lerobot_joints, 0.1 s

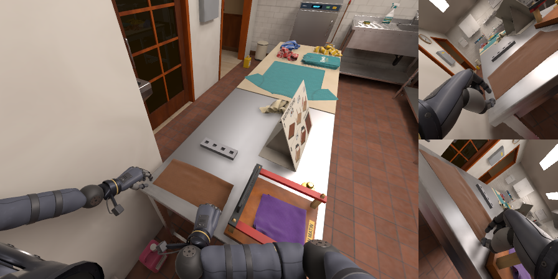R joints 37 2 -103 99 -23 -106 84, 368 75 49, 40 -21 -89, 92 17 37, 5, tips 15 32 124, 16 61 125, 6 43 74, -10 40 66, -21 39 59. L joints -5 76 -42 101 75 13 -12, 444 372 45, 39 -16 -91, -83 36 -42, 5, tips 15 -32 124, 16 -61 125, 7 -44 74, -10 -40 66, -21 -39 59. Torso joints 801. Base. Head 14 45. Camera 128 20 695, 69 17 -71, 24 -97 0
{"right_j1.pos": 37.1, "right_j2.pos": 2.0, "right_j3.pos": -103.4, "right_j4.pos": 99.5, "right_j5.pos": -23.0, "right_j6.pos": -106.1, "right_j7.pos": 84.4, "right_grip.pos": 5, "right_thumb_x.pos": 15.3, "right_thumb_y.pos": 32.4, "right_thumb_z.pos": 124.3, "right_index_x.pos": 15.9, "right_index_y.pos": 60.8, "right_index_z.pos": 125.2, "right_middle_x.pos": 6.4, "right_middle_y.pos": 43.3, "right_middle_z.pos": 74.1, "right_ring_x.pos": -10.0, "right_ring_y.pos": 39.9, "right_ring_z.pos": 66.1, "right_little_x.pos": -21.5, "right_little_y.pos": 38.9, "right_little_z.pos": 59.3, "left_j1.pos": -5.0, "left_j2.pos": 76.2, "left_j3.pos": -42.2, "left_j4.pos": 100.9, "left_j5.pos": 74.9, "left_j6.pos": 13.1, "left_j7.pos": -12.4, "left_grip.pos": 6, "left_thumb_x.pos": 14.9, "left_thumb_y.pos": -32.0, "left_thumb_z.pos": 124.4, "left_index_x.pos": 15.6, "left_index_y.pos": -61.0, "left_index_z.pos": 125.4, "left_middle_x.pos": 6.6, "left_middle_y.pos": -43.9, "left_middle_z.pos": 74.3, "left_ring_x.pos": -9.8, "left_ring_y.pos": -40.0, "left_ring_z.pos": 66.1, "left_little_x.pos": -21.5, "left_little_y.pos": -39.5, "left_little_z.pos": 59.1, "t1.pos": 801.3, "forward.pos": 0.0, "left.pos": 0.0, "turn_left.pos": 0.0, "pan.pos": 14.0, "tilt.pos": 44.9}

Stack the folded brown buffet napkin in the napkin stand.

{"right_j1.pos": 37.5, "right_j2.pos": 2.1, "right_j3.pos": -99.5, "right_j4.pos": 104.3, "right_j5.pos": -19.5, "right_j6.pos": -105.4, "right_j7.pos": 78.9, "right_grip.pos": 5, "right_thumb_x.pos": 15.2, "right_thumb_y.pos": 32.5, "right_thumb_z.pos": 124.3, "right_index_x.pos": 15.9, "right_index_y.pos": 60.9, "right_index_z.pos": 125.2, "right_middle_x.pos": 6.4, "right_middle_y.pos": 43.5, "right_middle_z.pos": 73.7, "right_ring_x.pos": -10.1, "right_ring_y.pos": 39.9, "right_ring_z.pos": 66.3, "right_little_x.pos": -21.0, "right_little_y.pos": 39.1, "right_little_z.pos": 59.1, "left_j1.pos": 1.2, "left_j2.pos": 81.4, "left_j3.pos": -46.7, "left_j4.pos": 104.3, "left_j5.pos": 67.1, "left_j6.pos": 8.1, "left_j7.pos": -2.0, "left_grip.pos": 6, "left_thumb_x.pos": 14.8, "left_thumb_y.pos": -32.7, "left_thumb_z.pos": 124.6, "left_index_x.pos": 15.4, "left_index_y.pos": -61.8, "left_index_z.pos": 125.5, "left_middle_x.pos": 6.5, "left_middle_y.pos": -43.8, "left_middle_z.pos": 73.7, "left_ring_x.pos": -9.9, "left_ring_y.pos": -40.0, "left_ring_z.pos": 66.2, "left_little_x.pos": -20.9, "left_little_y.pos": -39.5, "left_little_z.pos": 58.3, "t1.pos": 801.5, "forward.pos": 0.0, "left.pos": 0.0, "turn_left.pos": 0.0, "pan.pos": 13.9, "tilt.pos": 44.9}
